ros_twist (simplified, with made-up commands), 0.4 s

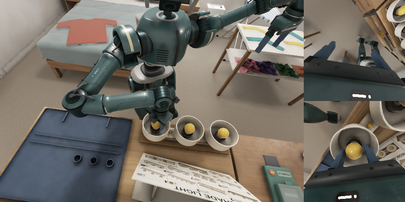R 361 -199 125, 0 -1 -100, 94 35 0, 56. L 351 332 401, 0 0 -100, 0 -100 0, 110. Base. Camera 609 -397 736, -50 31 -81, 45 89 7

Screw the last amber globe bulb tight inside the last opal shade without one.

right_twist: {linear: {x: 0.000, y: 0.000, z: -0.001}, angular: {x: -0.02, y: 0.02, z: 2.09}}
right_gripper: {position: 0.056}
left_twist: {linear: {x: 0.000, y: 0.000, z: 0.000}, angular: {x: 0.00, y: 0.00, z: 0.00}}
left_gripper: {position: 0.110}
cmd_vel: {linear: {x: 0.000, y: 0.000}, angular: {z: 0.000}}
